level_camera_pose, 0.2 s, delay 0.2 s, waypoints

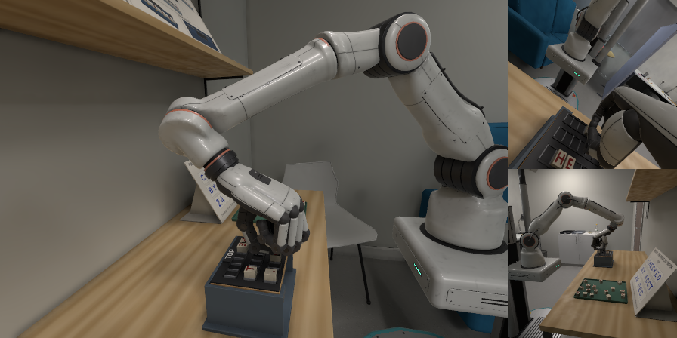R 34 278 427, 5 100 -1, 97 -5 -23, 0, tips 25 57 153, 27 73 154, 9 62 96, -14 58 86, -30 57 77. Base. Camera 379, -1 24 97, 100 3 0
R508570357505600499597495477000t500500500i500500500m500500500r500500500l500500500 B500500500

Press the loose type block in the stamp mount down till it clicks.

R508571357506600499597494478000t501507499i501494499m500501495r499501495l500501496
